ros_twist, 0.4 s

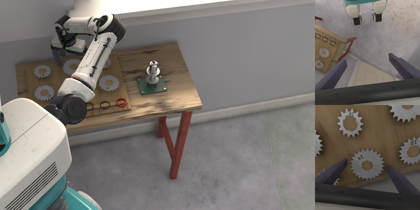R 404 -579 46, 4 -8 -100, 91 42 0, 121. L 371 -37 394, 0 0 -100, 0 100 0, 128. Camera -546 210 1403, 32 -51 -80, -79 -61 7

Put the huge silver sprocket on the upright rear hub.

right_twist: {linear: {x: 0.000, y: 0.000, z: 0.000}, angular: {x: 0.00, y: 0.00, z: 0.00}}
right_gripper: {position: 0.086}
left_twist: {linear: {x: 0.000, y: 0.000, z: 0.000}, angular: {x: 0.00, y: 0.00, z: 0.00}}
left_gripper: {position: 0.128}
